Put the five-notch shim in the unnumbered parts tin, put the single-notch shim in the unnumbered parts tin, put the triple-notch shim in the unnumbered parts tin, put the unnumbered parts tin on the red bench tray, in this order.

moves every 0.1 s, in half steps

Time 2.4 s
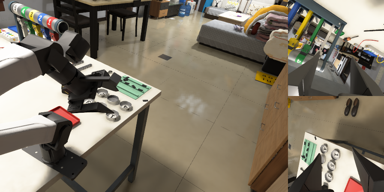C533 R489586373555575536500543410075 L336585459548553570412528539075

R500500500500500500460
R503502507506508504460
R510506517513520509460
R522512538524540518474
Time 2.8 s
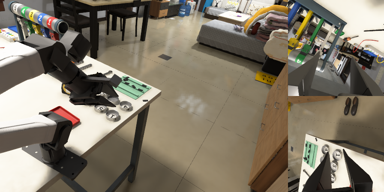C533 R490587375555575536492547412025 L336585459548553570412528539075

R531518561536558525500
R538522577545572530500
R540526581552582531500
R539528579553584533500
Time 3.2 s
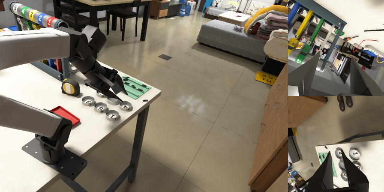C533 R496590387556576532450562440025 L336585459548553570412528539075

R537526575553584533500
R539528574553586533500
R542530575555588532500
R541532578555588532500
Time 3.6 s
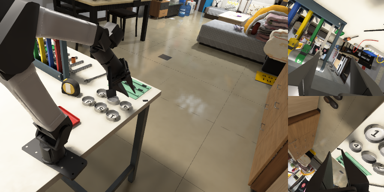C533 R503595400557577528421561493025 L336585459548553570412528539075

R536532578552586531500
R534532577554586530500
R533534575553586528500
R536538576553588528500
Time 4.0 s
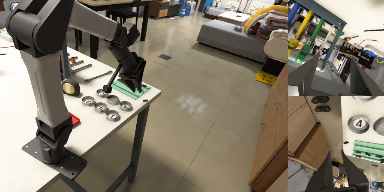C533 R509601413556579524423539551025 L336585459548553570412528539075

R540540581553588528500
R542542580551582525500
R537542571545572521500
R531536556534556517500
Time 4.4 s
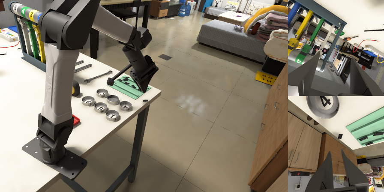C533 R515608426556580521453510588025 L336585459548553570412528539075

R523528540526542512500
R515516526517526508500
R507508514
hold
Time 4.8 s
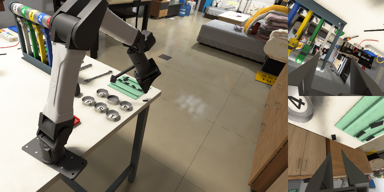C533 R517611430555581520466500594025 L336585459548553570412528539075

hold
R504502505502502499500
R509514505501506497500
R512526503502510495500
R513540500502512490500
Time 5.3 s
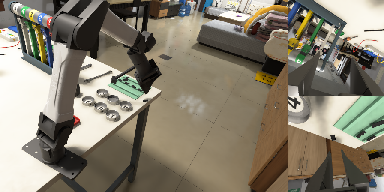C533 R518612430557580519468500595025 L336585459548553570412528539075

R511550495500512491500
R507546497499508494500
R505538497498506496500
R502530499
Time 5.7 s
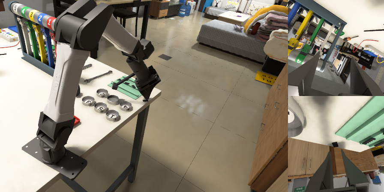C533 R520619430561578516474501596025 L336585459548553570412528539075

R497528499
R496528500
R497526499
hold
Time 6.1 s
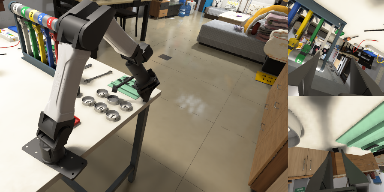C533 R520622430561577516474501597025 L336585459548553570412528539075

R498518501
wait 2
R497518499498500501484
hold
R499518498
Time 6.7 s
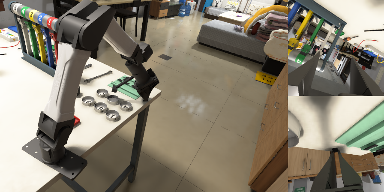C533 R520622430562577516474501597011 L336585459548553570412528539075

hold
R497518499
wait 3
R499500498498500501500
R498480501
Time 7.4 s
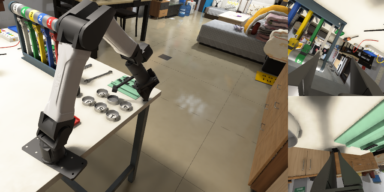C533 R520622430562577516474500597011 L336585459548553570412528539075

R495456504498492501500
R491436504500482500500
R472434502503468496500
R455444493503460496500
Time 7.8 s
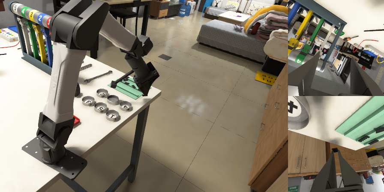C533 R517613430560577523463501593011 L336585459548553570412528539075

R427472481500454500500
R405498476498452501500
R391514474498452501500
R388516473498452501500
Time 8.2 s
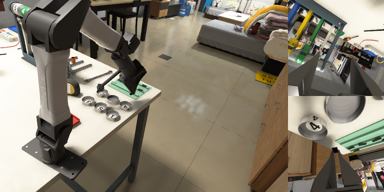C533 R501612426551578538439502579011 L336585459548553570412528539075

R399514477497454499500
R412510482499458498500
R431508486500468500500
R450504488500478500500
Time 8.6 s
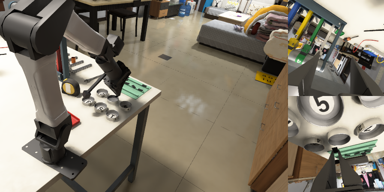C533 R486614423541578547423503563011 L336585459548553570412528539075

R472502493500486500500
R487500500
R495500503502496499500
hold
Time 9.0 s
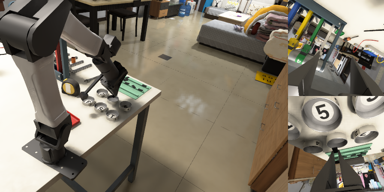C533 R484614423539578549420503560011 L336585459548553570412528539075

hold
R492510502
R488520503
R488530503500500500500
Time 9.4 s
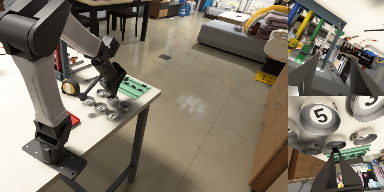C533 R483616423539578549420502560011 L336585459548553570412528539075

R494532501498502501500
R497532499
R499530498498502501507
R497522499498500501500
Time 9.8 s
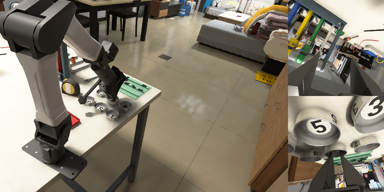C533 R483621423539578548420503561018 L336585459548553570412528539075

hold
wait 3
R500488500
R500470500500496500500
R501450506499486498500
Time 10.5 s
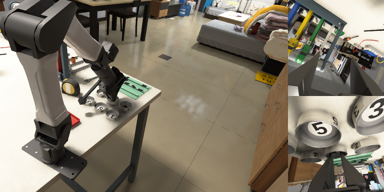C533 R483620422539579547420503560018 L336585459548553570412528539075

R504440514499476498514
R507444525498466496500
R512458534496460497500
R514476553496456497500
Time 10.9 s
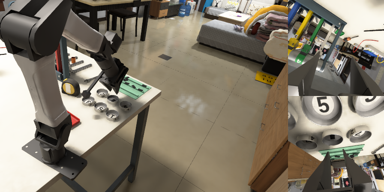C533 R484612426531579553411505545032 L336585459548553570412528539075

R517492569495456498500
R513504576495454498500
R512512574495454498500
R513514571493454499500
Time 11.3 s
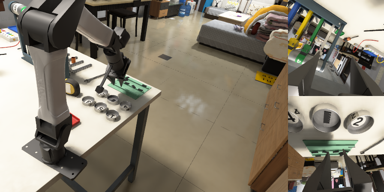C533 R486611438518580558402507520032 L336585459548553570412528539075

R517516574493454499500
R517514578493454499500
R515512579495454498500
R513512580495454498500
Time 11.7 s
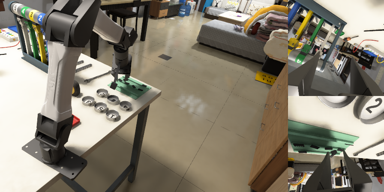C533 R489613452503582558401509492032 L336585459548553570412528539075

R514512577495454498500
R516514572493456499500
R513514567493458499500
R511510552495466498500
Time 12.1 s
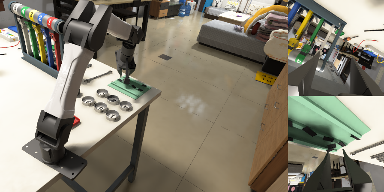C533 R491615465489583554406510466032 L336585459548553570412528539075

R508508536496476500500
R507506519
hold
hold
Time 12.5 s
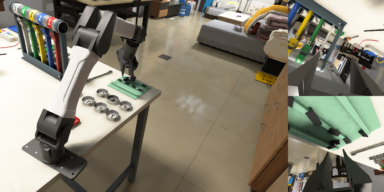C533 R492615469484584552410510457032 L336585459548553570412528539075

hold
R498510501
R498518501
R500524500498502501500
R496530497
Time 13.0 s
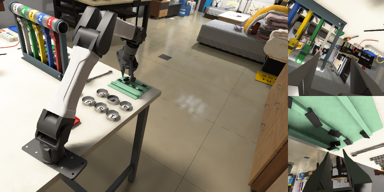C533 R491617470484584552410510457032 L336585459548553570412528539075

R496532497
R496532497499502503500
R496524497
R495516498
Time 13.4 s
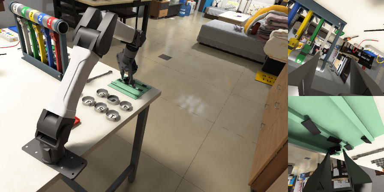C533 R491620470484584552410509458032 L336585459548553570412528539075

hold
hold
R496512502
R496508506500500500500
R497506508
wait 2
R496508506501500502489
hold
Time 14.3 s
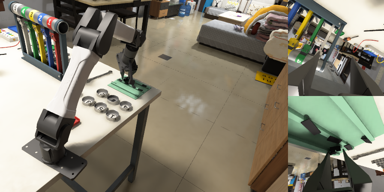C533 R491620470485584552409509459024 L336585459548553570412528539075

R496508506
hold
R495506504500500500497
hold
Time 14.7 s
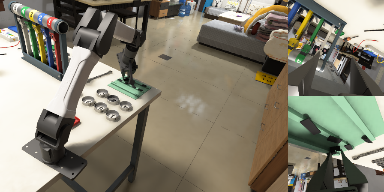C533 R491620470485584553409509459023 L336585459548553570412528539075

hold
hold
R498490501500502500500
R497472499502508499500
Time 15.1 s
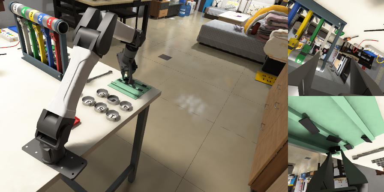C533 R491619470485584552409509459023 L336585459548553570412528539075

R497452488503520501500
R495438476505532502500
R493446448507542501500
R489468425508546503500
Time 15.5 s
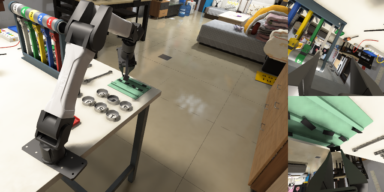C533 R491611465495582557403509477023 L336585459548553570412528539075

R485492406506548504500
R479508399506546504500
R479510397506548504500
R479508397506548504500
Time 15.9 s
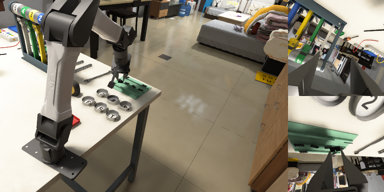C533 R487612448509581559400507505023 L336585459548553570412528539075

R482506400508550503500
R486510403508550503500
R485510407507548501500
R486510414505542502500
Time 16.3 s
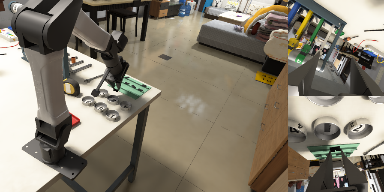C533 R484613432524579557406505534023 L336585459548553570412528539075

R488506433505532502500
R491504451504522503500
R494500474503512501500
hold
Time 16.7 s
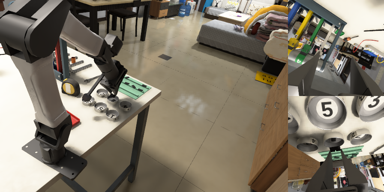C533 R483614424530578555411503545023 L336585459548553570412528539075

hold
hold
R499510498500502500500
R498518496
R500526496498502501500
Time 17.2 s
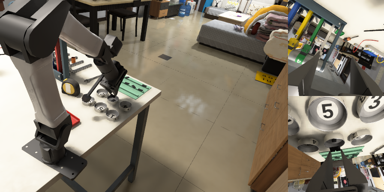C533 R483615423531578555411503546023 L336585459548553570412528539075

R501530497
R499530498
R497528499498502501504
hold
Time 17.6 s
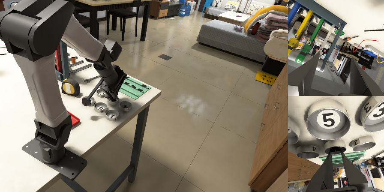C533 R483619423531578554411503546027 L336585459548553570412528539075

hold
R499506498
hold
hold
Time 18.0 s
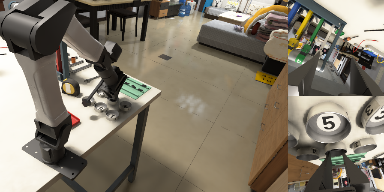C533 R483620423531579554411503546027 L336585459548553570412528539075

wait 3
R500488500
R500470504
R497450526498500501500
R497440554496498502510
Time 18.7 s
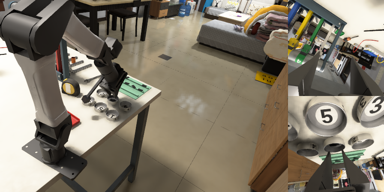C533 R483615425530580552411503546027 L336585459548553570412528539075

R492456587496498502500
R488486607495498503500
R483514614493498503500
R481524615493498503500
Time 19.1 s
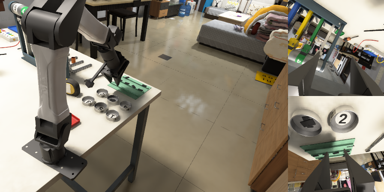C533 R481613443528581551411503545037 L336585459548553570412528539075

R485524604493498503500
R490520591
R494516567495500503500
R495512546
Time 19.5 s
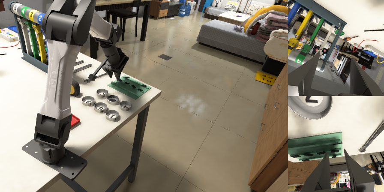C533 R479615458527583550410502544037 L336585459548553570412528539075

R497508526
R497506512
hold
hold
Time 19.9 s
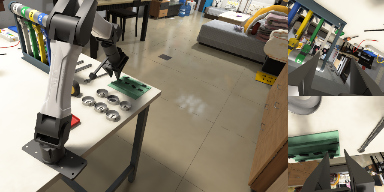C533 R479616460526583549410502544037 L336585459548553570412528539075

R498510501504504500500
R498520501509508500500
R498526496513510500500
R497524493513508500484
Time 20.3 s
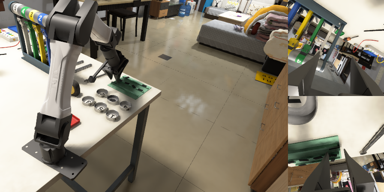C533 R479620460528581552412500548037 L336585459548553570412528539075

R496510495511506499500
hold
R500500500
hold
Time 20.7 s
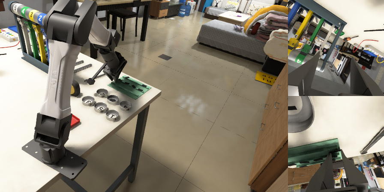C533 R479620460529579554413498550023 L336585459548553570412528539075

R496502497500500500497
hold
hold
hold
R500482500
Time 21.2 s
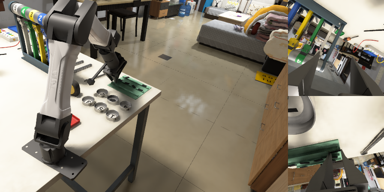C533 R479620460529579554413498549023 L336585459548553570412528539075

R498466496
R499446478499502498500
R505436454500504496500
R506450422502504495500
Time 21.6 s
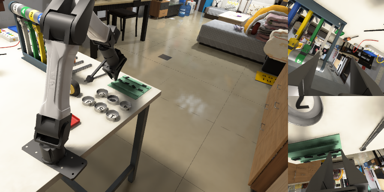C533 R479614456530579553414499550023 L336585459548553570412528539075

R509478396503506496500
R514504379498506496500
R517516380496506497500
R514516392
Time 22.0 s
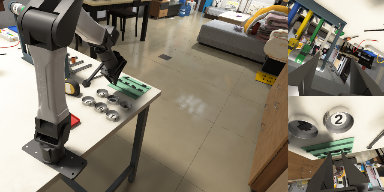C533 R481612438534578552415501553023 L336585459548553570412528539075

R511514406501502497500
R510510431501502497500
R508508452
R506504475
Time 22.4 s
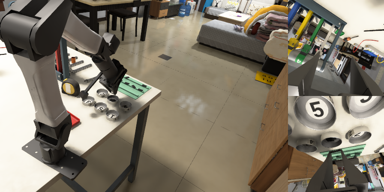C533 R483614424536578551416503554023 L336585459548553570412528539075

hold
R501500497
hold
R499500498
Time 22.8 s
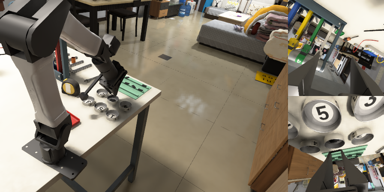C533 R483614423536578551416503555023 L336585459548553570412528539075

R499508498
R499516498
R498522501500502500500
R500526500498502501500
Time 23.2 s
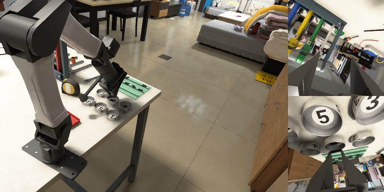C533 R483616423536578551417503555023 L336585459548553570412528539075

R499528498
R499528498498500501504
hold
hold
